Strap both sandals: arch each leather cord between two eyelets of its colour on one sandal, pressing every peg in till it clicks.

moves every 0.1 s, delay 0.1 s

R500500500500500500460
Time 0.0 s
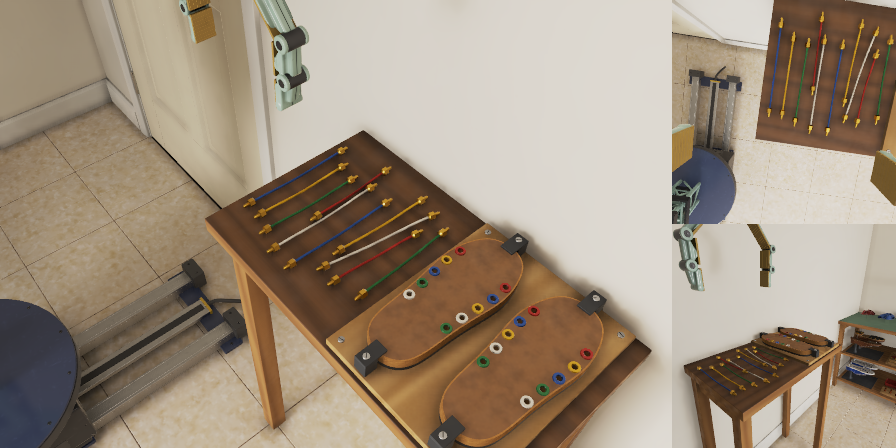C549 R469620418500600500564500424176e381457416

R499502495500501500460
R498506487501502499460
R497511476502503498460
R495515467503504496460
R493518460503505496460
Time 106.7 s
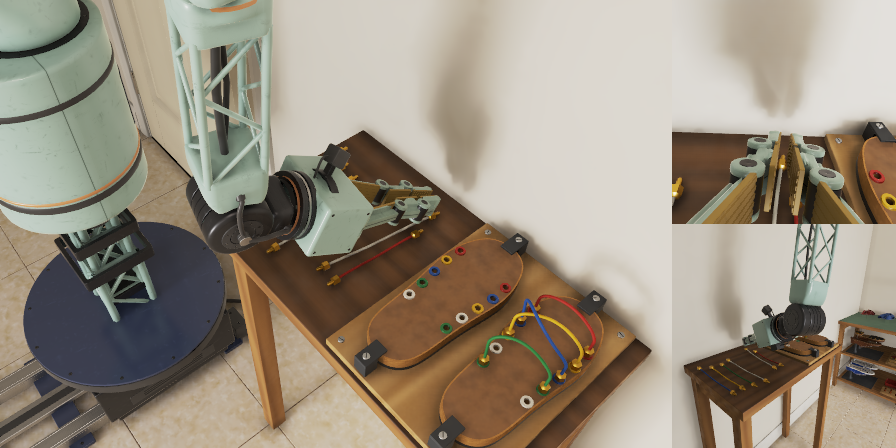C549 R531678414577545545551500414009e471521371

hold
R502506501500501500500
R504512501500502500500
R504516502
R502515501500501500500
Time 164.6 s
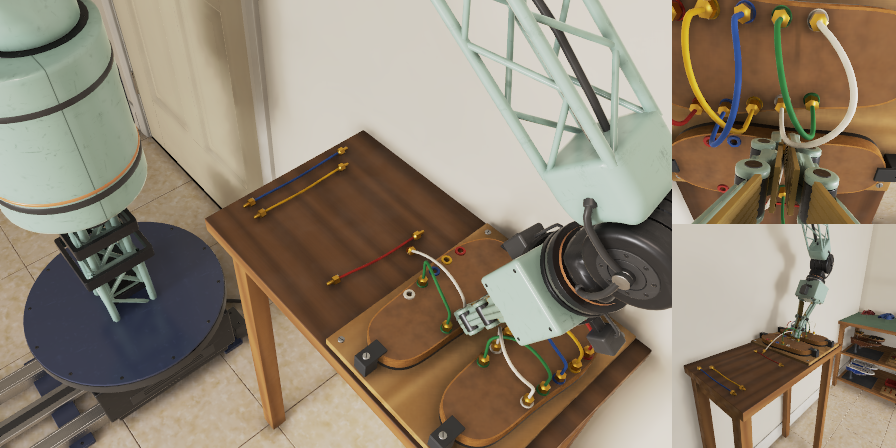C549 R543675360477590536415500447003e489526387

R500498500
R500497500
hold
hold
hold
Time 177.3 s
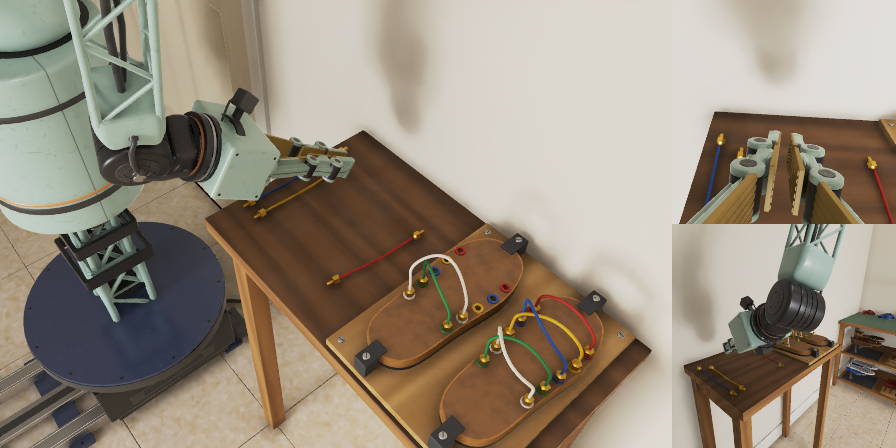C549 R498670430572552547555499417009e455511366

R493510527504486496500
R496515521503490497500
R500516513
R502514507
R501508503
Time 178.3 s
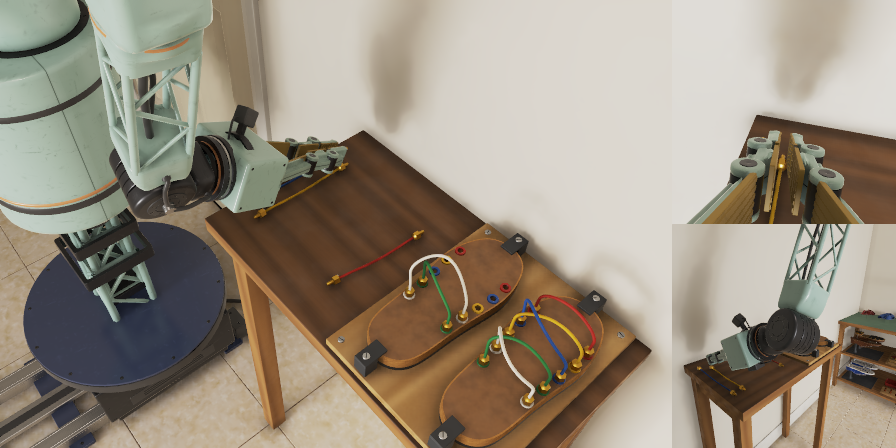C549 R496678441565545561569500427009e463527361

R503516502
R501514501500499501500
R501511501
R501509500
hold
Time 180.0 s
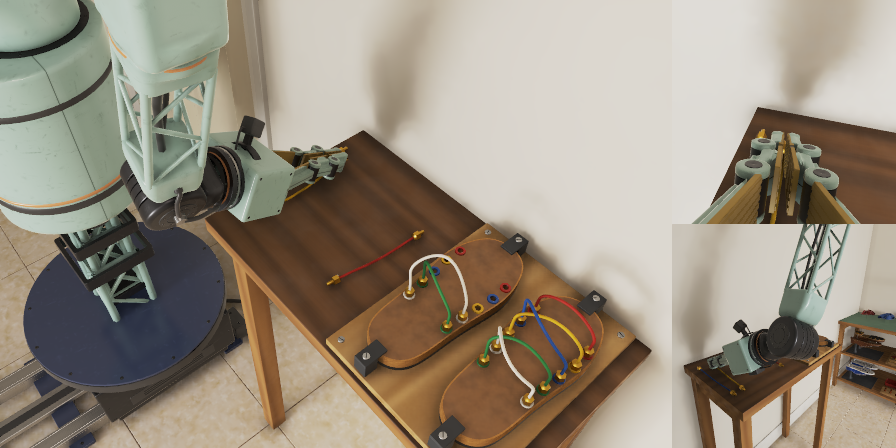C549 R497681442563546562570500429002e466531361

R503467496495500509500
R504471496494500510500
R504475497493501511500
R503474497493503511500
R503472497492504510500
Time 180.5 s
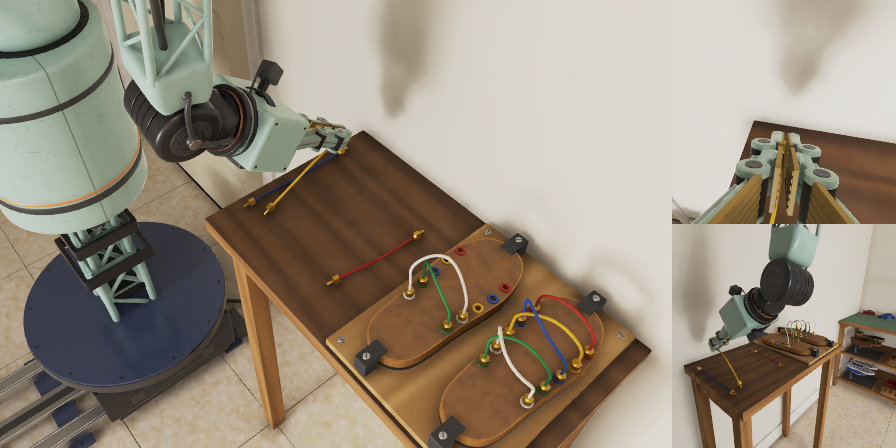C549 R499665440555562556569505428002e461499381

R504471496492505510500
R505471494491506509500
R506470492491507509500
R507470490490509508500
R509471486489512508500
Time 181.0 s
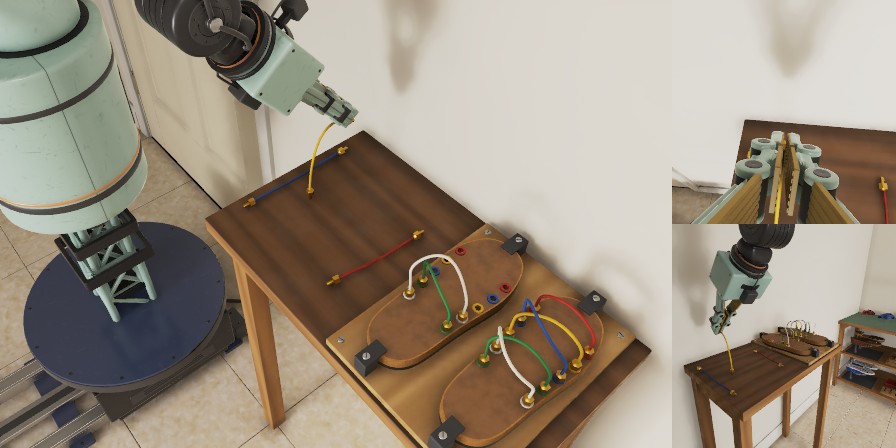C549 R501650436548578541560505420002e451470409

R511474483488514507500
R512479481487514506500
R514483480487514505500
R515487479487515505500
R515490476489516505500
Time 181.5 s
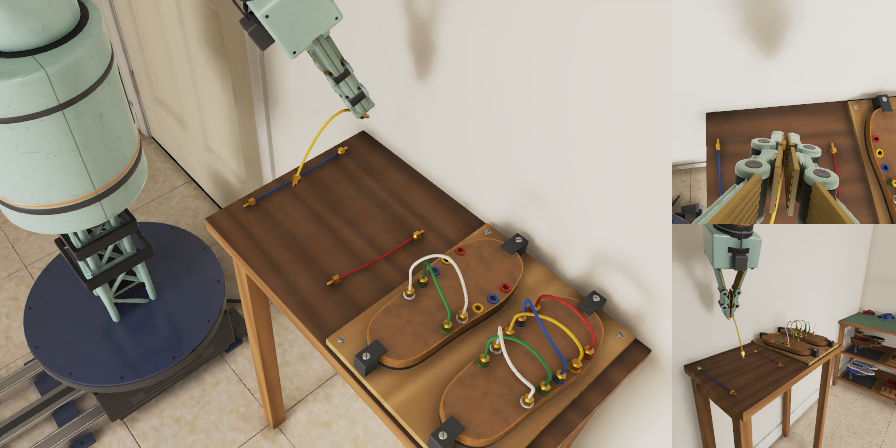C549 R507639427545588513539494408002e439453434

R517494474490517506500
R518496472492517506500
R519498472494518507500
R519499470495518507500
R520501470496519507500
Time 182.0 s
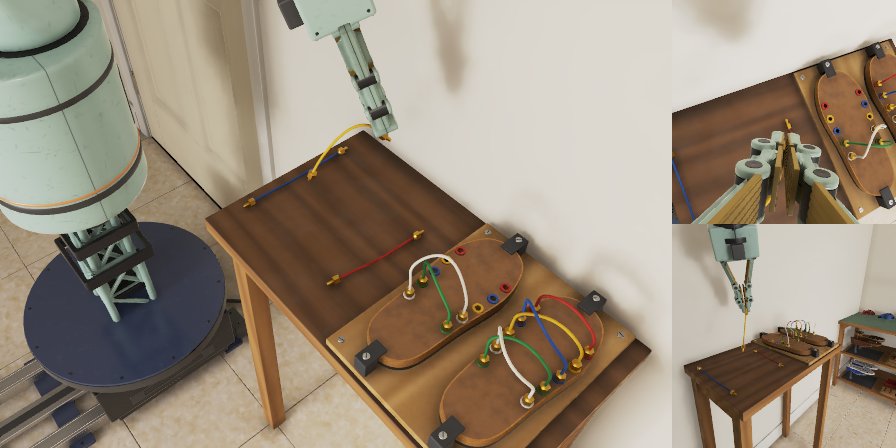C549 R514637414535593489512484402002e440451444

R520503471497519507500
R520504473498518507500
R519508474498518507500
R517512475499518506500
R516516478501518506500
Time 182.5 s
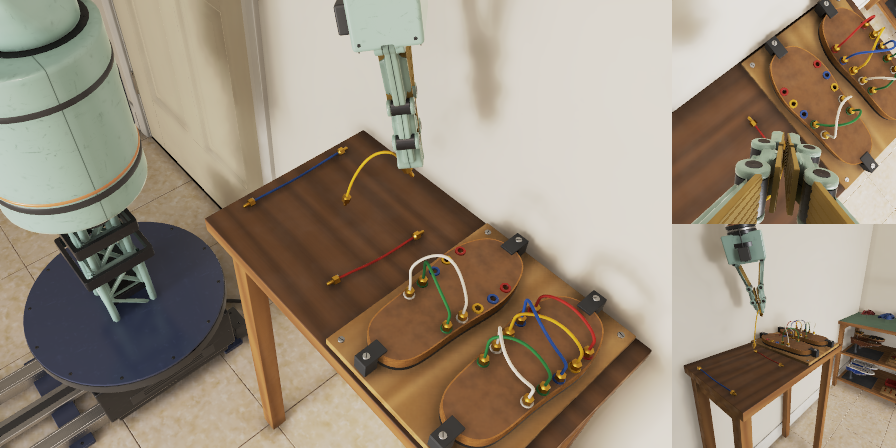C549 R522640402519596479485482403002e452457444

R514518480503517506500
R513519482504517506500
R511518483505517505500
R512517483506517505500
R513518482508516506500
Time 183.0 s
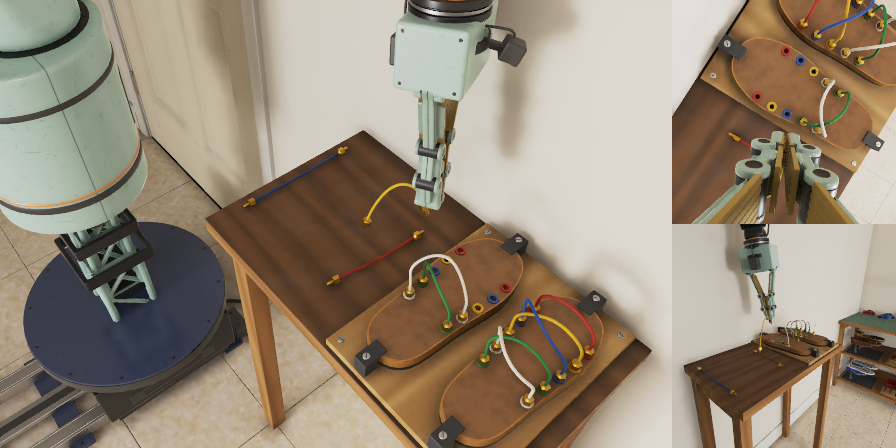C549 R530650391500599483454485412002e467469435

R516519479509513508500
R519521475510508509500
R521521473511505510500
R522520474513502511500
R521517475513501510500
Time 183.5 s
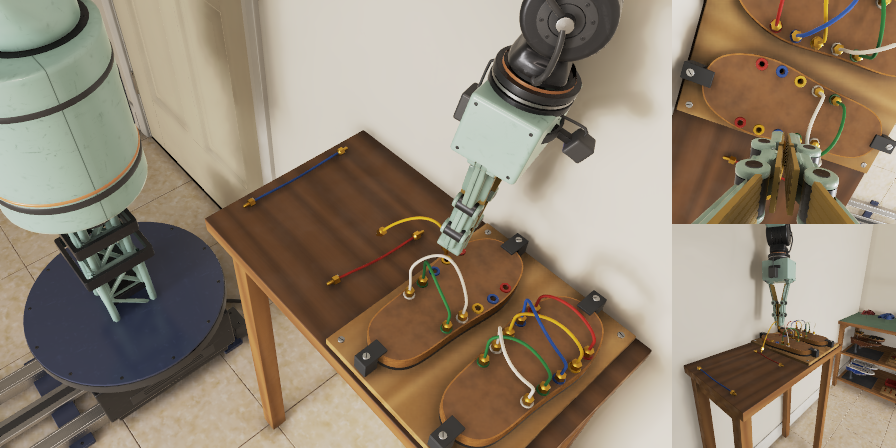C549 R538658381483599500441490420002e481489419

R519515477513500509500
R516514479512499508500
R515515481510499506500
R514515482506500503500
R512514486503500501500
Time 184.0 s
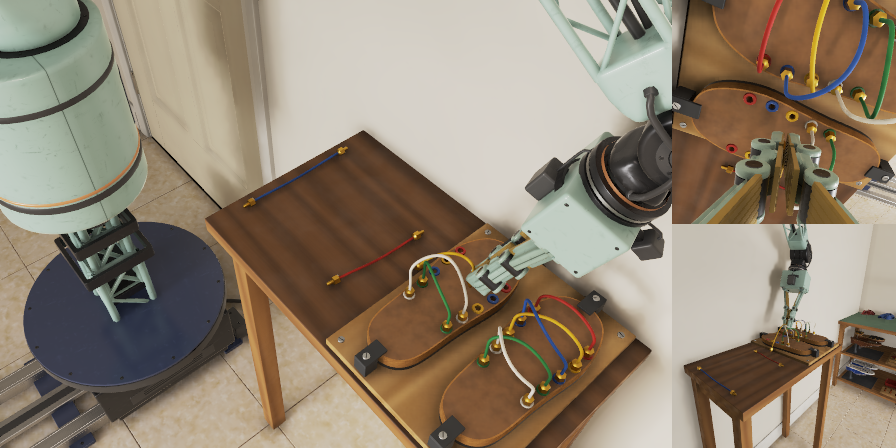C549 R548666369466591523442499418002e495519402

R508511490
R504507495
hold
hold
hold
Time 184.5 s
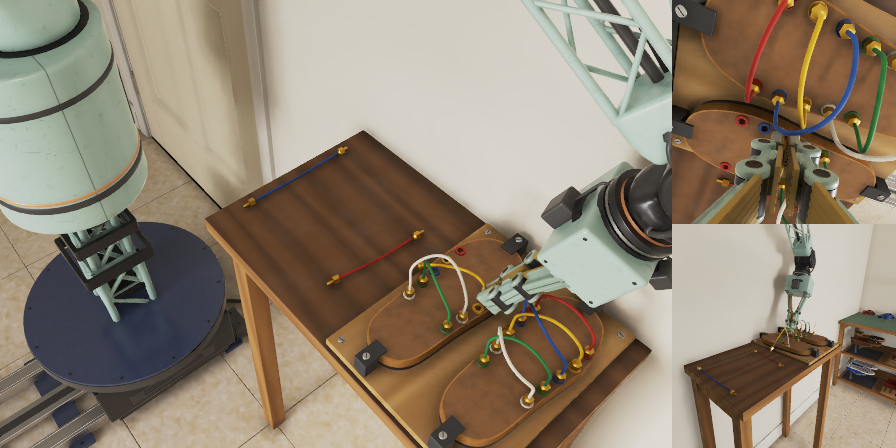C549 R551670365466591525442500418002e498528397

hold
R500500499
R499502499
R498504499
R499505499
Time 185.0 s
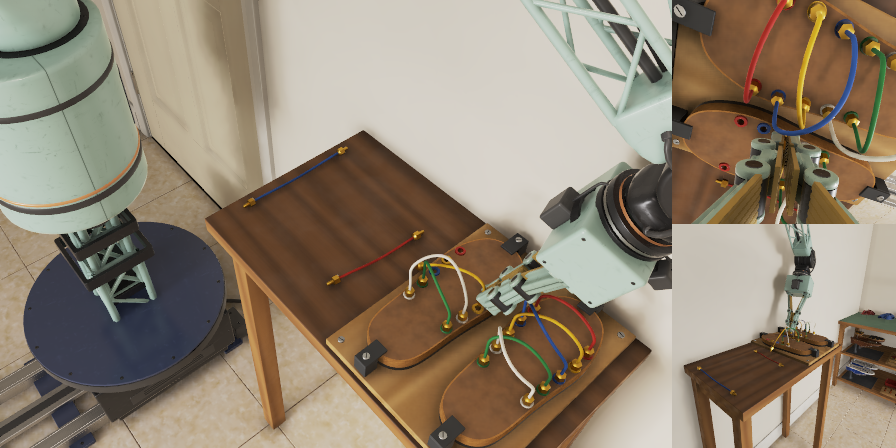C549 R551670365466591524442500418002e497528398

R500505499
R500506500
R500506500
R500506500
R499507500
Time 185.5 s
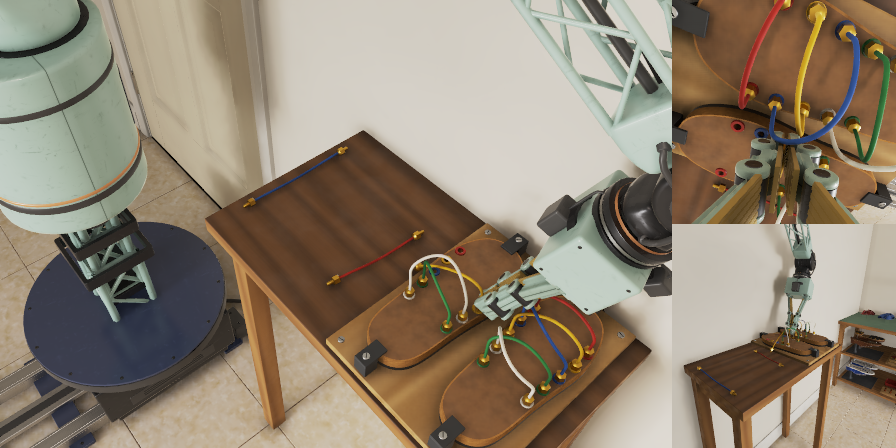C549 R551673365466591525442500418002e498530397

R499508501
R498510501
R498512502
R498513501
hold
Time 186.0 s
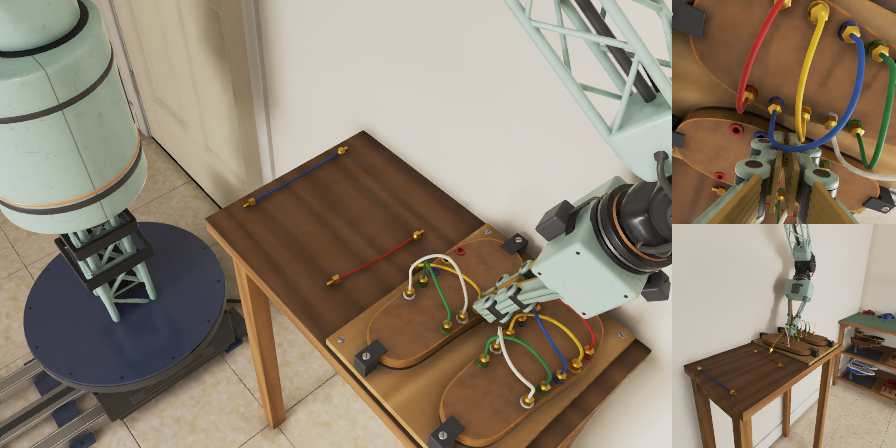C549 R550675365465590525442500418002e499531396

hold
R499506500
R499500500
R499498500
R499498500
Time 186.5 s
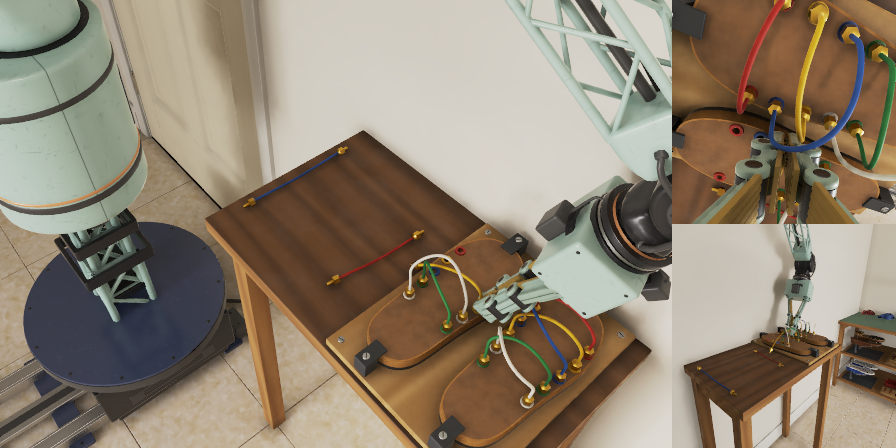C549 R550675365465591525442500418002e498531397

hold
R500499499
hold
hold
hold
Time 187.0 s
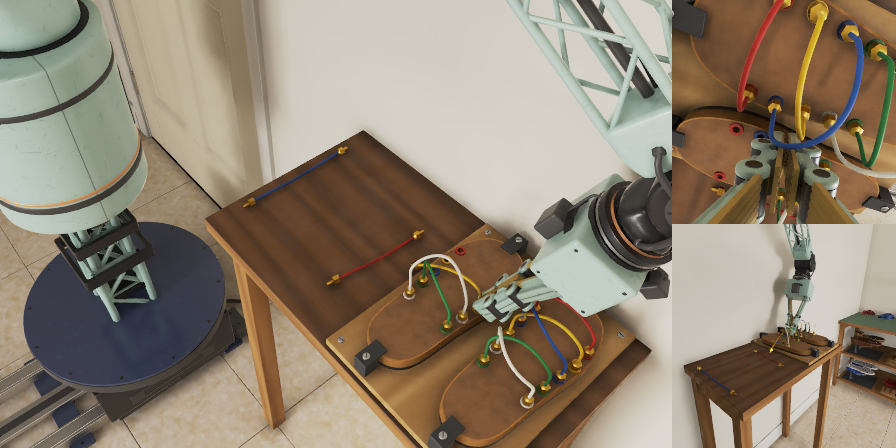C549 R550674365466591524442500418002e498530397

hold
hold
R500500500
R500502500500500501510
R500502500500500501507
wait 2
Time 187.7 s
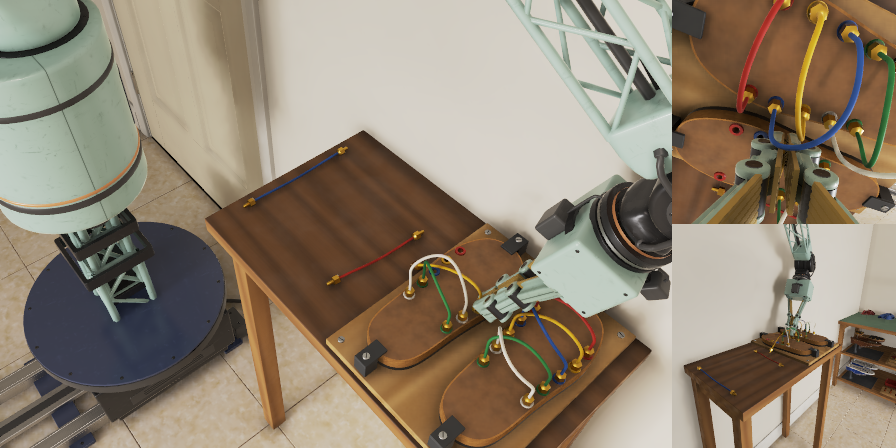C549 R550675365465590525442500419002e498531397

R500499500
R502492498500500499500
R503483498499501499514
R500471502497503496500
R494465508496504494500
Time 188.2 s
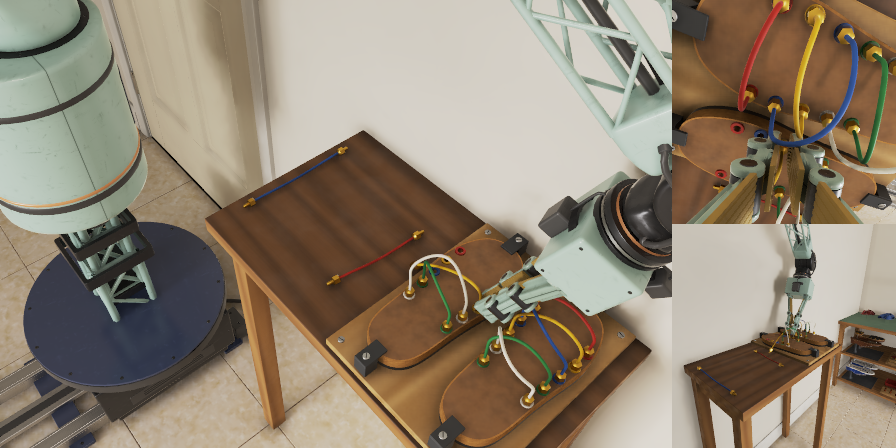C549 R551672364466591524442500419009e498529397

R489460513494506492500
R487462515493507492500
R483468519492508491500
R479478522491508490500
R476497526490509489500
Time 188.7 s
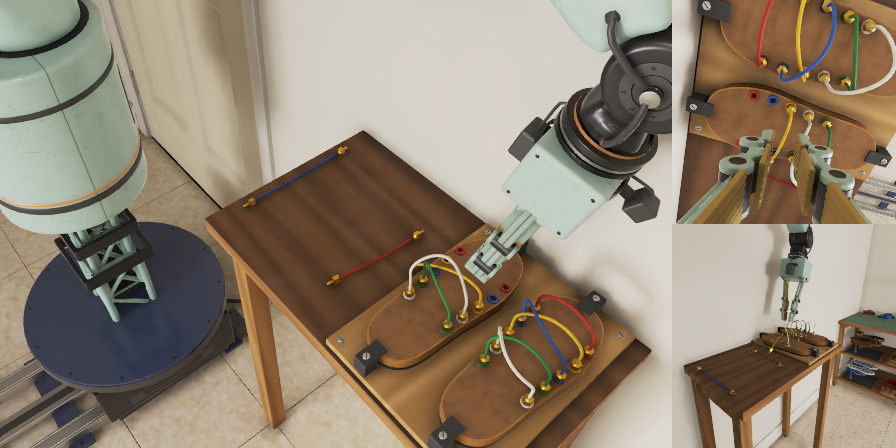C549 R546654371481597517433500426023e484499407

R476517528489509489500
R477531527490509491500
R479535524491508493500
R483533520492506494500
R487529516494505496500
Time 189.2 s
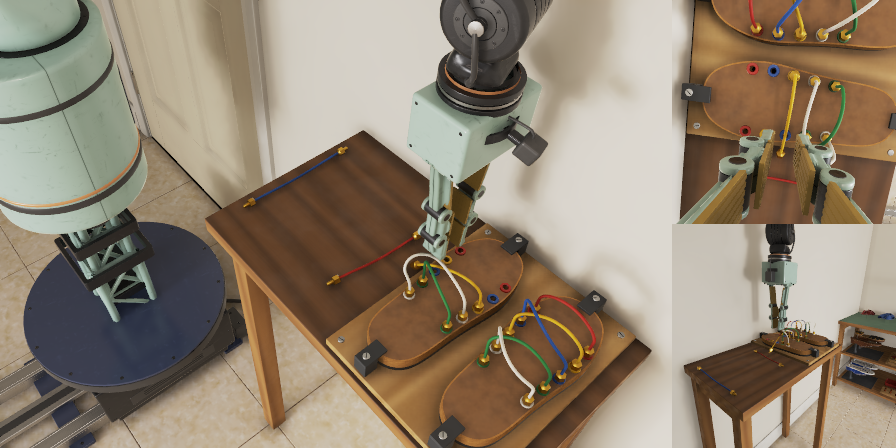C549 R534662384500600500422500437023e474482419

R491524511497503498500
R495519506499501499500
R498513503
R500505501
R500501500
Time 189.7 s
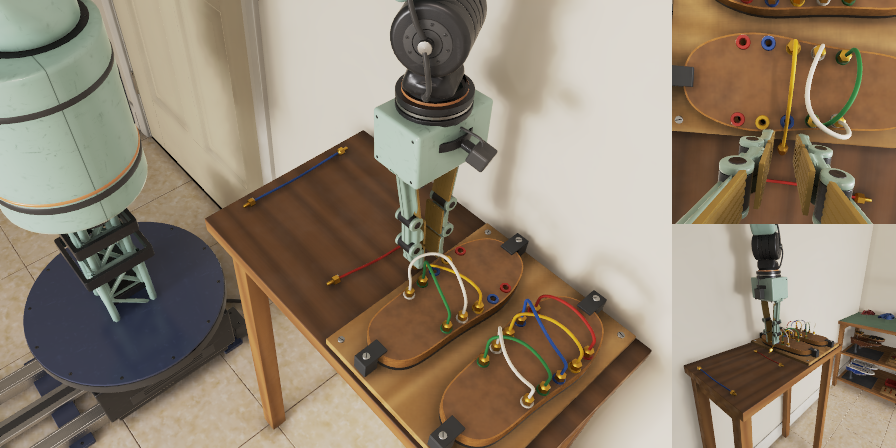C549 R530674389505600493419500441023e478485421

hold
hold
R499501500502501502500
R498503501504502503487
R499510501504502503500
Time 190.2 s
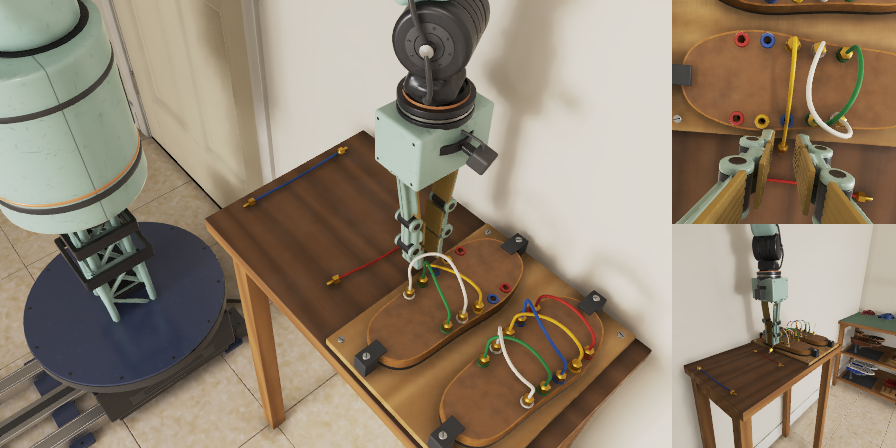C549 R529675389503600495419500442023e478485420

R499515501503501503500
R500516501
R500511500
hold
R500502500
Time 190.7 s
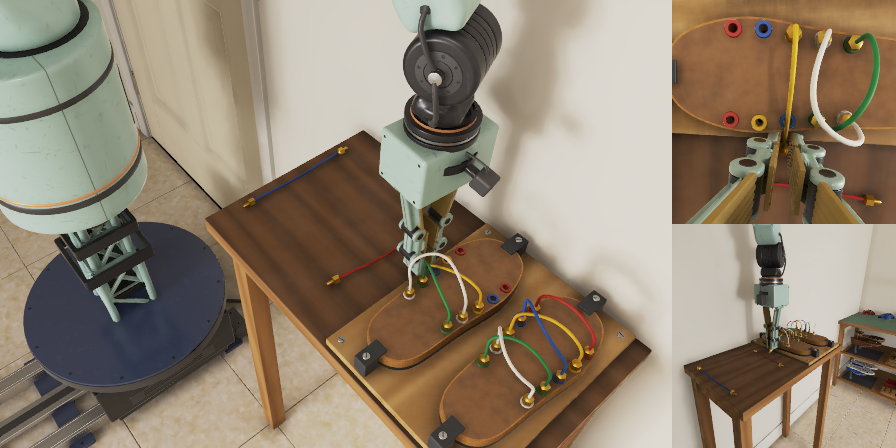C549 R529681390500600498418499443010e482491417

hold
R500500500500500499490
hold
hold
hold
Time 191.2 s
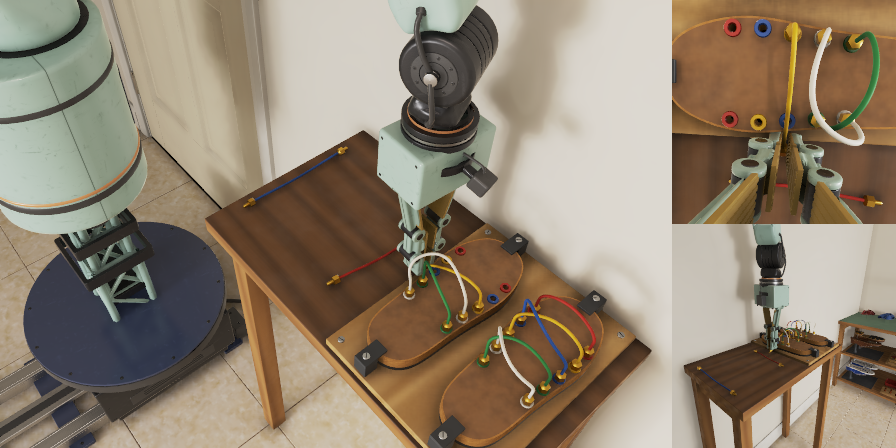C549 R529681390501600498418500443003e482491417

R500501500
hold
hold
hold
R501493499
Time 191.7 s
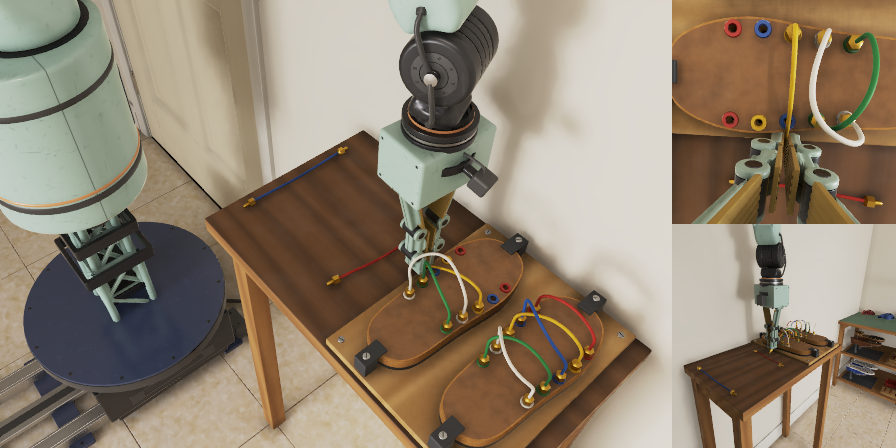C549 R529681390501600498418500443003e482491417

R503485498500500498500
R503482498498500493500
R502484498496500488500
R500484499493500486500
R500485501491499486500
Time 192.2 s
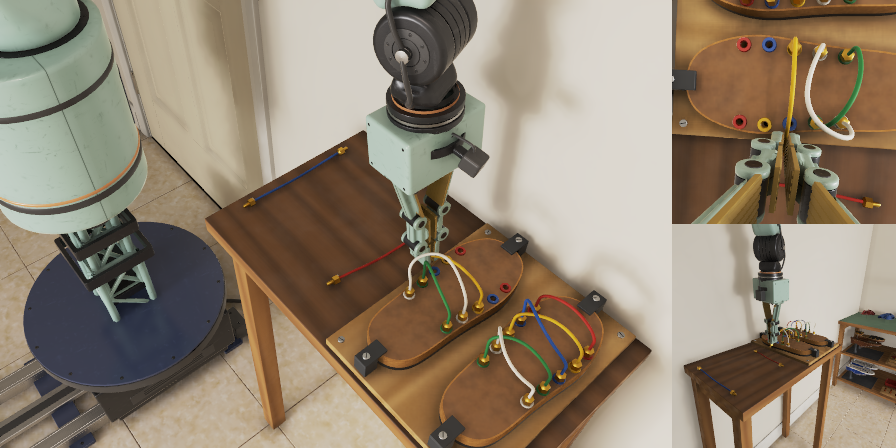C549 R530674389513599494419507442002e477484419

R502487503491499488500
R501489502491499490500
R501492499491499492500
R503491501489498492500
R506492502486497493500
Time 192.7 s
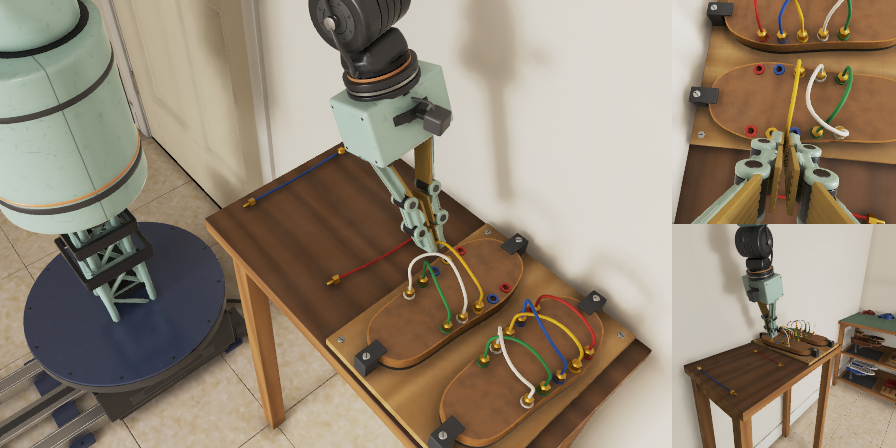C549 R531668390532592479422513439002e472478424

R507494502483496494500
R508498502483496495500
R508500502485497496500
R508502502487498497500
R506505501491499499500
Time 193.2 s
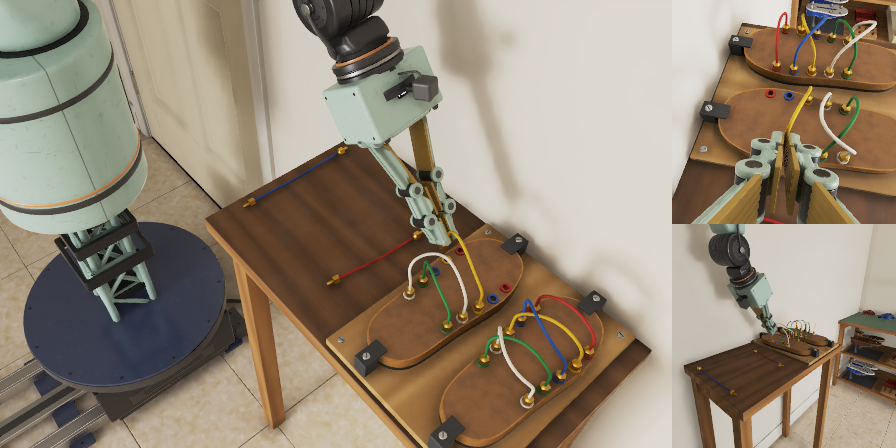C549 R535666391542581459427503432002e479480432

R505510501495499499500
R503509501
R502505500
R500501500
hold
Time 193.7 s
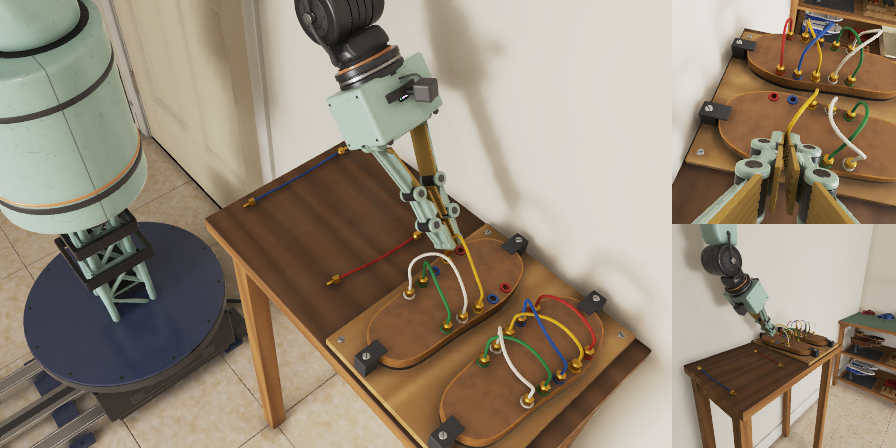C549 R536669391544578454428500431002e486486435

hold
hold
R500503500
R500505500
R501506500
R501505500
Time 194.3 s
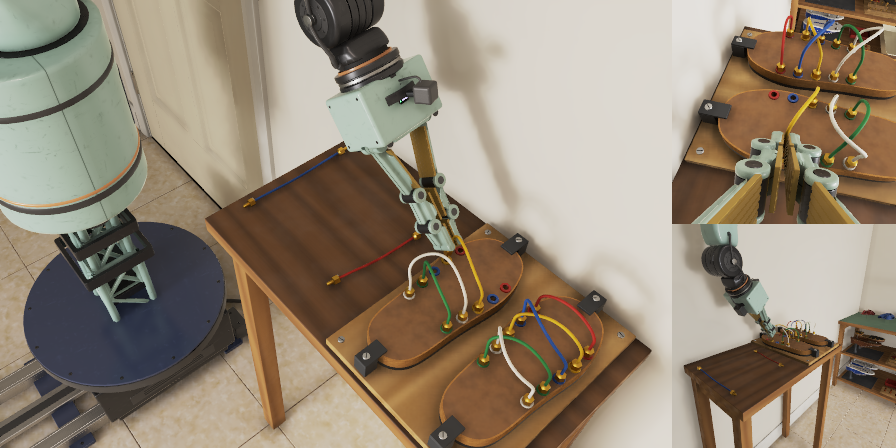C549 R536670391544578455428500431002e487487434

R500505500
R500506500
R499506500
R499507500
R500508500
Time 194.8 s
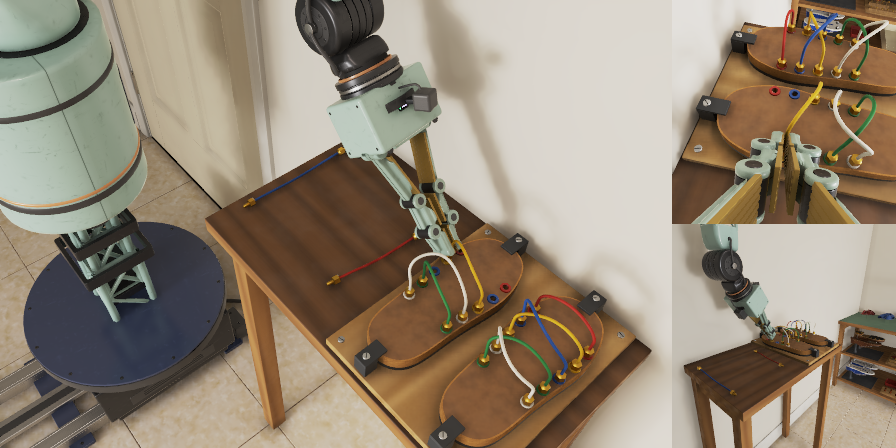C549 R536673391544578455428500431003e489489434

R501510499
R502511498
R502512497
hold
hold
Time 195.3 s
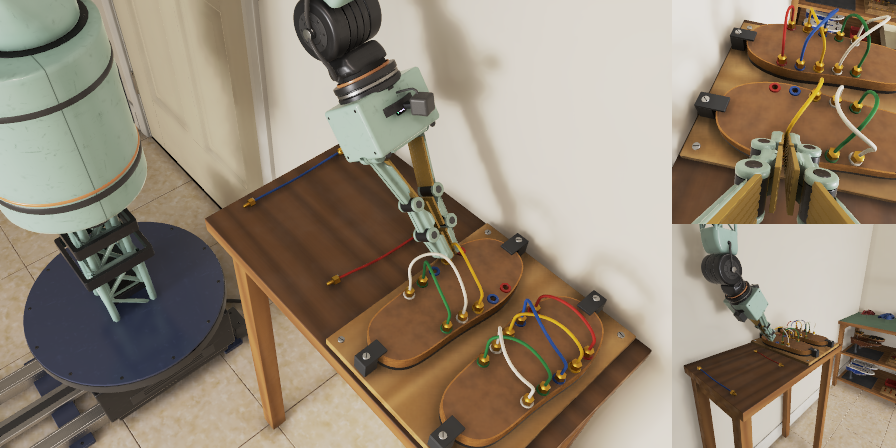C549 R536674391544577454428500431003e490492433

R501505499
R500500500
R500497500
R500497499
hold
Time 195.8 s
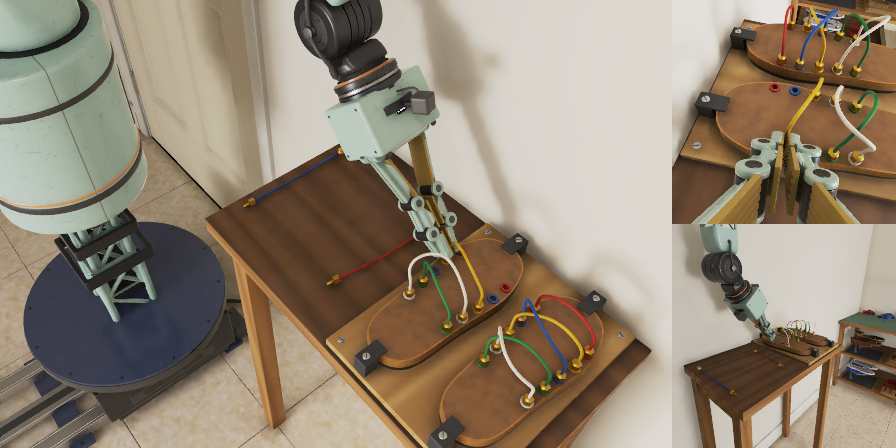C549 R536674391544577454428500431002e489490433

R500498500
hold
hold
R500500500
R500502500500500500510
R500502500500500500507
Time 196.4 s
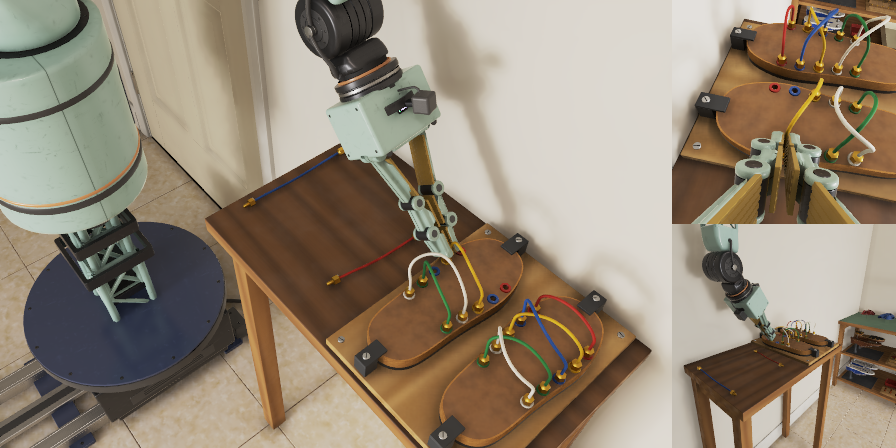C549 R536674391543578455428500431002e489490433

hold
hold
R499499501
R496495505
R491490511500499501500
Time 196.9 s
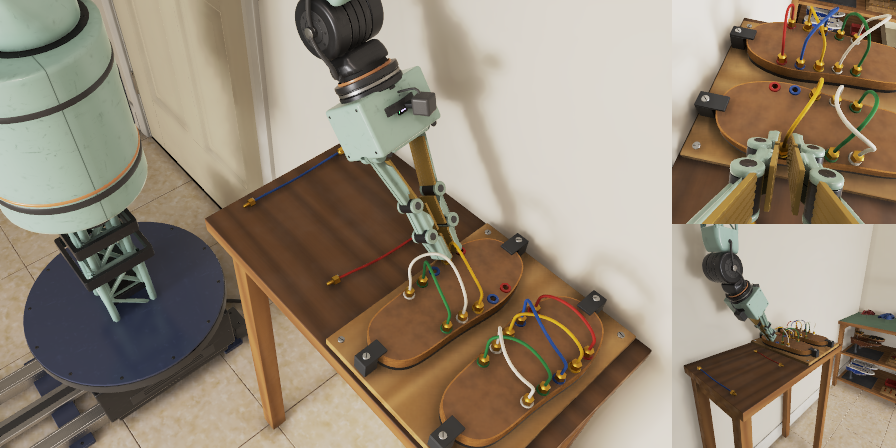C549 R536674391543578455428500431010e489490433

R486489519501495503500
R483492523502491505500
R484496523503487506500
R486498521504483506500
R489498517505481506500
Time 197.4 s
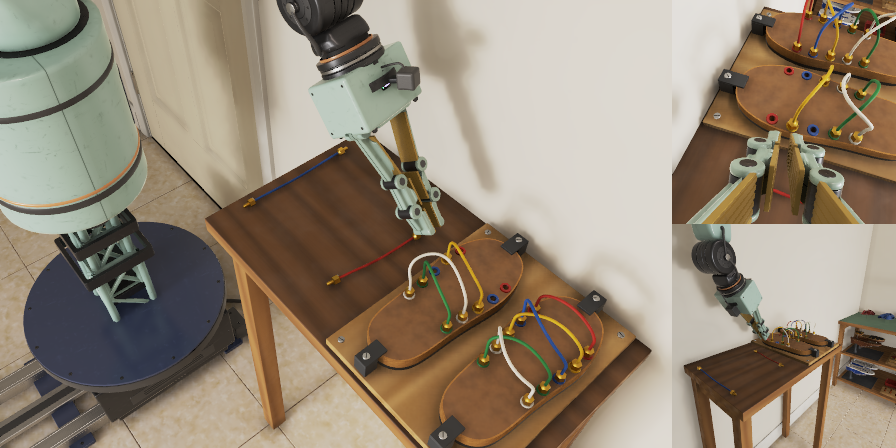C549 R530670399544580459434498425010e484484437

R489499516505481505500
R490500515504481505500
R489499515503480504500
R489499515503480503500
R489500515503480502500
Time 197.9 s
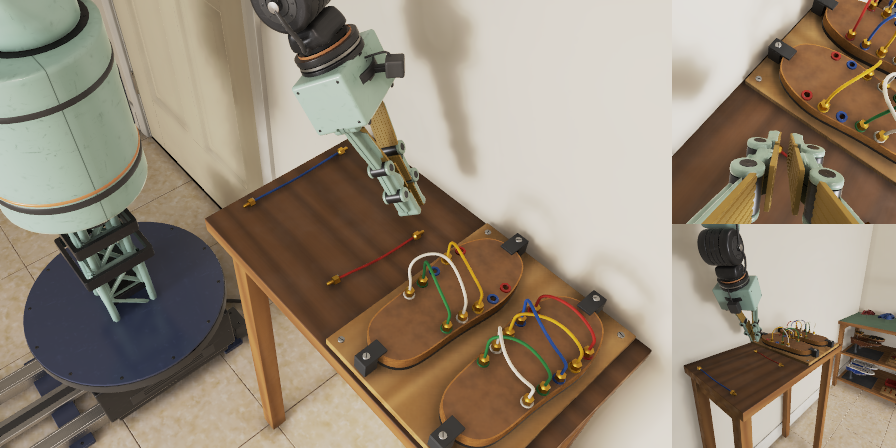C549 R524669409546586479465497406010e476478430

R490500516503480501500
R489500517503480501500
R488500517503480500500
R487500517504479499500
R487500518504480497500
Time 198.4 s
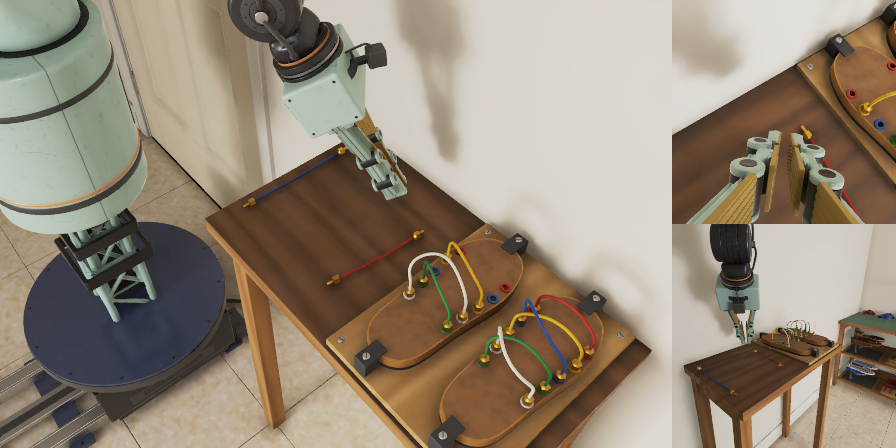C549 R519669417548588498498499400010e471477423

R486500519504480496500
R486501519505481495500
R485501519506481495500
R486501518506481493500
R486502518507482492500
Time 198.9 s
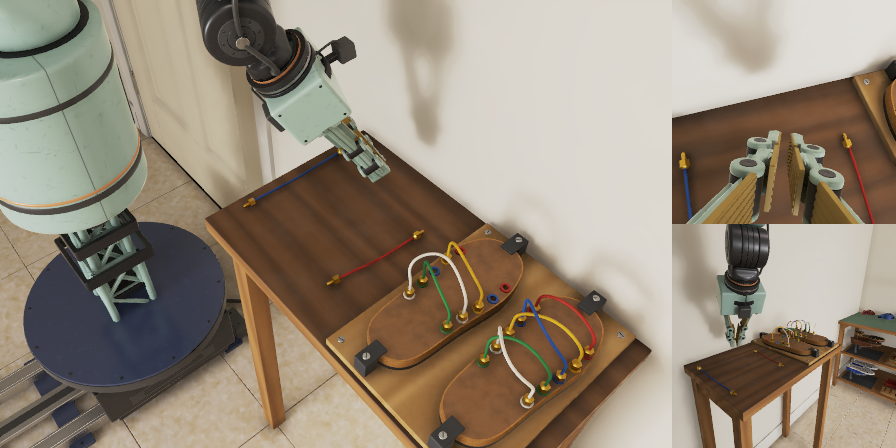C549 R512669427551584519531503405010e467479412

R486502517508483490500
R486502517508483489500
R487502516508484488500
R487502516509486487500
R487503516509487486500
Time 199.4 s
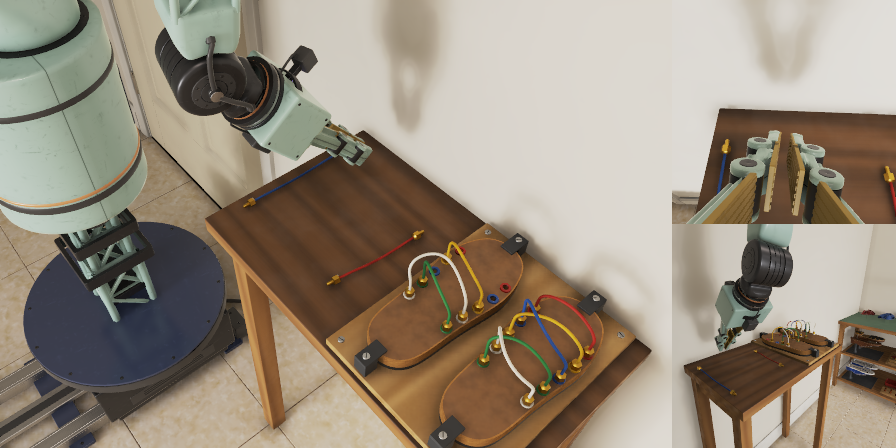C549 R505669436555572542558503418010e465490394

R486504516510488486500
R485504519510490486500
R485506520510492487500
R486510522509495492500
R490514520507497496500
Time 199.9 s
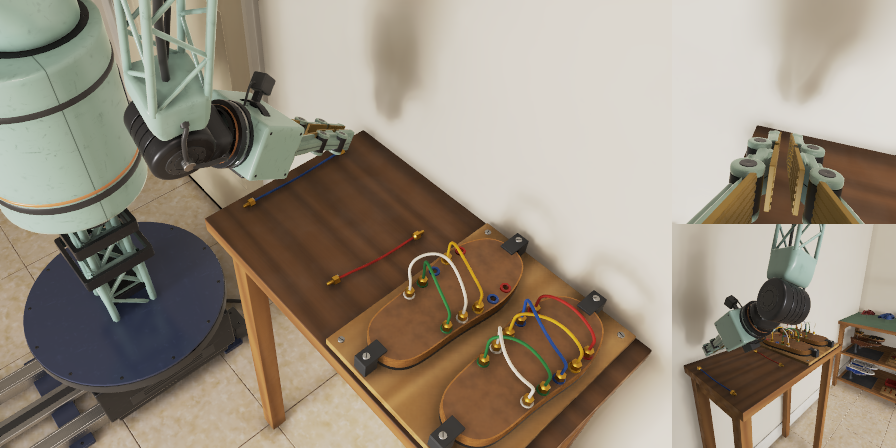C549 R498671445560551561572498430010e465512373

R496515515504498499500
R500514507
R502509502
R501504500
hold
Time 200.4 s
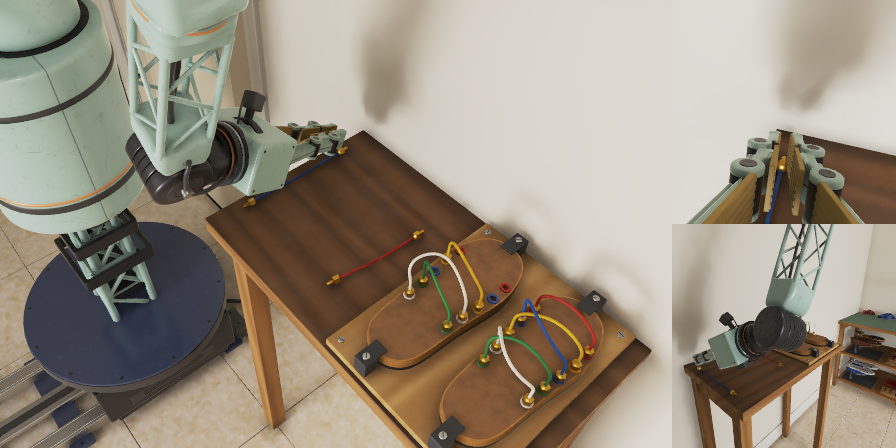C549 R496677451560545566574500432010e470527367

hold
R500506502
R501513503
R501516503
R501515502
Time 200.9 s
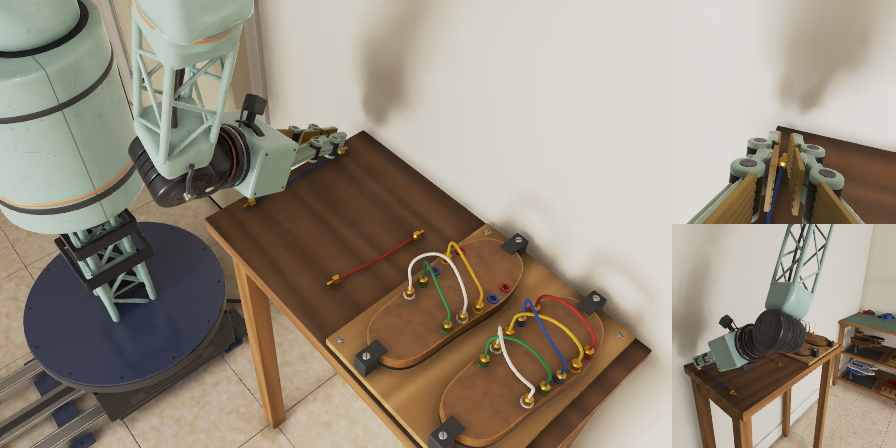C549 R496680452560545566574500433010e472530366

R500511501
R500509500
R500504500499501500500
hold
hold
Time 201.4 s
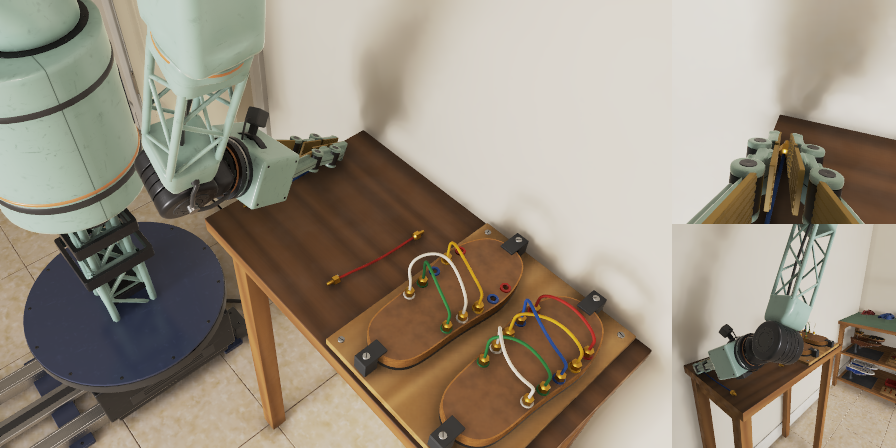C549 R496685452560545566574500432010e474537365

R501502500500500500495
R501502500500500500495
R501502500500500500495
R500502500500500501494
hold
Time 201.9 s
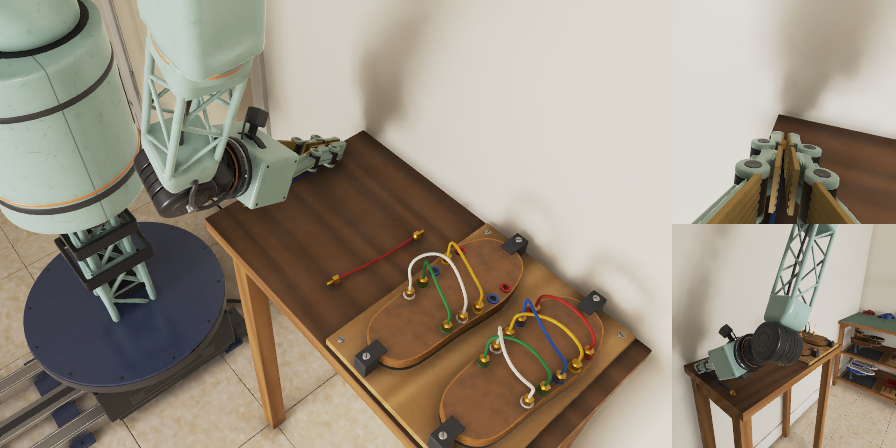C549 R497685452561545565573500432003e474537365

hold
R500501500499500500500
hold
hold
R500493500
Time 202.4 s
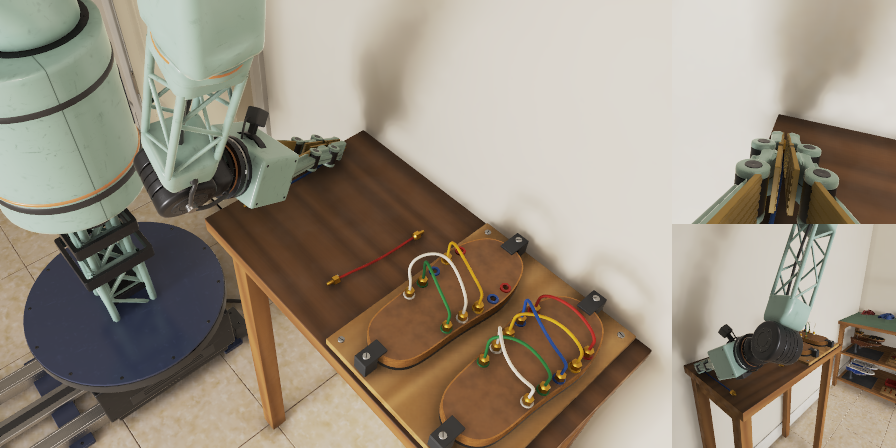C549 R497685452561545565573500432002e474537365

R501483499
R502472497498499502500
R503467495496498505500
R504468494495498508500
R505472494494498510500
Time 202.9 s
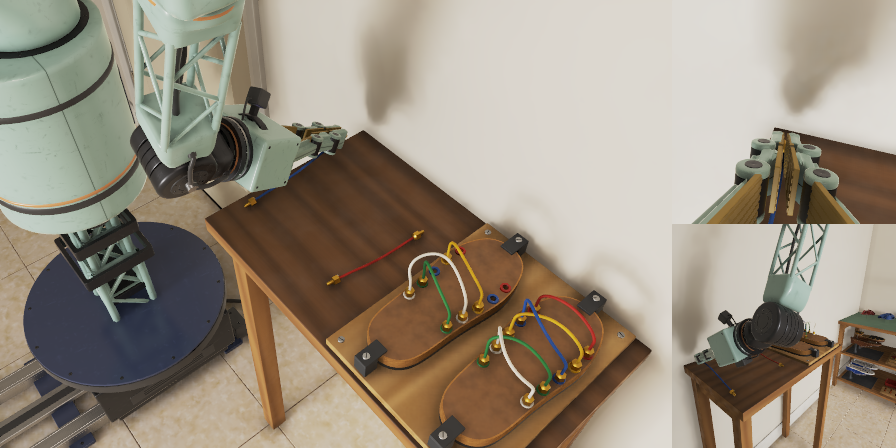C549 R497675451559549564574500432003e471521371

R506476495494498511500
R506476495493499510500
R505475495492501510500
R505474495491502510500
R505473495491503510500
